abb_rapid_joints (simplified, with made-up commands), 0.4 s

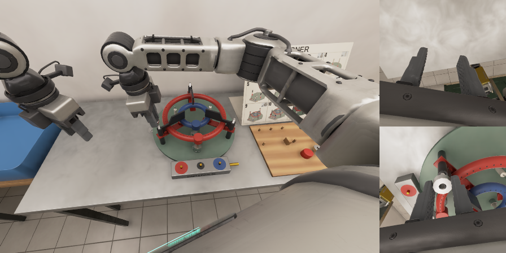R joints 82 15 -84 90 83 -101 3, 429 -36 1000, -5 -13 -99, 94 -33 0, 25. L joints 79 42 -74 107 85 -100 22, 428 164 1031, 1 0 -100, -66 -75 0, 45. Torso joints 474. Base. Head -22 52. Camera 110 -28 1341, 58 -23 -78, -37 -93 0
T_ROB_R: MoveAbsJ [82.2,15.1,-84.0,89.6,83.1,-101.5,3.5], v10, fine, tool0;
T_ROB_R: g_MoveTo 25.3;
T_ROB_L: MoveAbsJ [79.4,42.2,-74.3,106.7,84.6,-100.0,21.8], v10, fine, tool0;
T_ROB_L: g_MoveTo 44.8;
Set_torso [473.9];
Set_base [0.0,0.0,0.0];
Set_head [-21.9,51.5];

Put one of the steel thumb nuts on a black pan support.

T_ROB_R: MoveAbsJ [81.7,16.5,-84.2,91.1,82.8,-101.2,3.6], v30, fine, tool0;
T_ROB_R: g_MoveTo 19.4;
